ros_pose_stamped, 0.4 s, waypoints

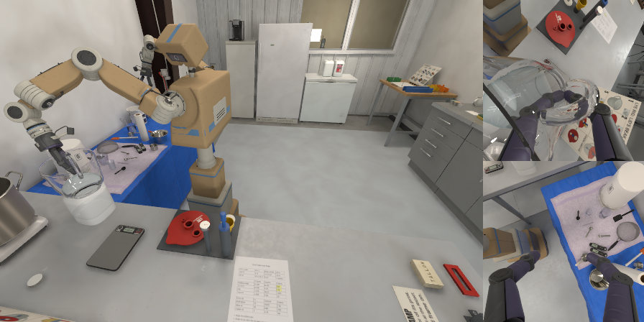R 493 -186 448, 12 37 -92, 95 -32 0, 75, tips 0 -46 146, 0 45 147. L 254 575 371, -48 10 -87, -63 65 42, 0, tips 0 7 146, 0 -8 147. Base. Camera -505 991 807, 22 -80 -56, -97 -26 -1
right_pose: {position: {x: 0.4933, y: -0.1856, z: 0.4481}, orientation: {x: -0.798, y: -0.570, z: -0.161, w: 0.116}}
right_gripper: {position: 0.0746}
right_thumb: {thumb_x: 0.0000, thumb_y: -0.0458, thumb_z: 0.1462}
right_index: {index_x: 0.0000, index_y: 0.0453, index_z: 0.1467}
left_pose: {position: {x: 0.2538, y: 0.5753, z: 0.3714}, orientation: {x: 0.393, y: -0.883, z: -0.148, w: 0.208}}
left_gripper: {position: 0.0000}
left_thumb: {thumb_x: 0.0000, thumb_y: 0.0072, thumb_z: 0.1457}
left_index: {index_x: 0.0000, index_y: -0.0077, index_z: 0.1465}
base: {forward: 0.0000, left: 0.0000, turn_left: 0.000}

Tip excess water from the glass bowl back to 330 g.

right_pose: {position: {x: 0.4928, y: -0.1857, z: 0.4479}, orientation: {x: -0.798, y: -0.570, z: -0.161, w: 0.116}}
right_gripper: {position: 0.0741}
right_thumb: {thumb_x: 0.0000, thumb_y: -0.0460, thumb_z: 0.1462}
right_index: {index_x: 0.0000, index_y: 0.0449, index_z: 0.1467}
left_pose: {position: {x: 0.2547, y: 0.5755, z: 0.3759}, orientation: {x: 0.393, y: -0.887, z: -0.136, w: 0.202}}
left_gripper: {position: 0.0002}
left_thumb: {thumb_x: 0.0000, thumb_y: -0.0167, thumb_z: 0.1311}
left_index: {index_x: 0.0000, index_y: 0.0213, index_z: 0.1284}
